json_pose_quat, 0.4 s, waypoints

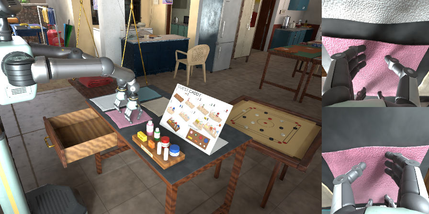R 659 -138 822, -1 -1 -100, -100 6 0, 45, tips 0 -32 145, 23 31 147, 0 30 147, -23 30 146. L 670 36 822, 0 0 -100, 100 -6 0, 45, tips 0 32 145, 23 -30 147, 0 -31 146, -23 -30 147. Base. Camera -5 -1254 1565, 56 70 -45, 79 -61 4
{"right": {"position": [0.659, -0.138, 0.822], "rotation": [0.006, 0.685, -0.729, 0.002], "gripper": 0.045, "thumb": [0.000, -0.032, 0.145], "index": [0.023, 0.031, 0.147], "middle": [0.000, 0.030, 0.147], "ring": [-0.023, 0.030, 0.146]}, "left": {"position": [0.670, 0.036, 0.822], "rotation": [0.001, 0.727, 0.687, 0.000], "gripper": 0.045, "thumb": [0.000, 0.032, 0.145], "index": [0.023, -0.030, 0.147], "middle": [0.000, -0.031, 0.146], "ring": [-0.023, -0.030, 0.147]}, "base": [0.000, 0.000, 0.000]}

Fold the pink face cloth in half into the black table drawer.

{"right": {"position": [0.659, -0.138, 0.817]}, "left": {"position": [0.670, 0.037, 0.817], "thumb": [0.000, 0.033, 0.145], "middle": [0.000, -0.029, 0.147], "ring": [-0.023, -0.031, 0.147]}}
